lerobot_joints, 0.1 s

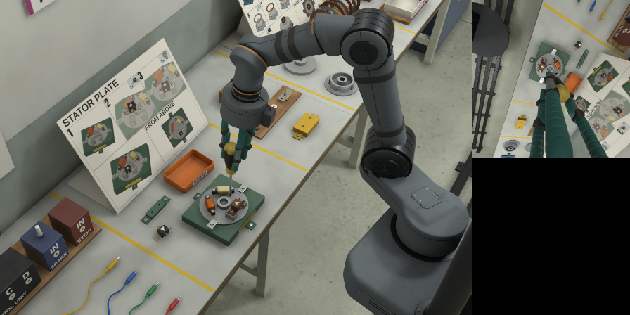R joints 18 -43 12 109 -13 62 -159, 511 113 239, 7 10 -99, 25 96 11, 37. Torso joints 770. Base. Camera -126 826 1274, 45 -51 -73, -74 -67 1
{"j1.pos": 17.9, "j2.pos": -43.0, "j3.pos": 11.7, "j4.pos": 109.2, "j5.pos": -12.5, "j6.pos": 62.2, "j7.pos": -159.2, "grip.pos": 29, "t1.pos": 770.3, "forward.pos": 0.0, "left.pos": 0.0, "turn_left.pos": 0.0}

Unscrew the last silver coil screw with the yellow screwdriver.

{"j1.pos": 21.1, "j2.pos": -40.1, "j3.pos": 8.8, "j4.pos": 115.1, "j5.pos": -8.3, "j6.pos": 51.0, "j7.pos": -141.8, "grip.pos": 17, "t1.pos": 770.3, "forward.pos": 0.0, "left.pos": 0.0, "turn_left.pos": 0.0}
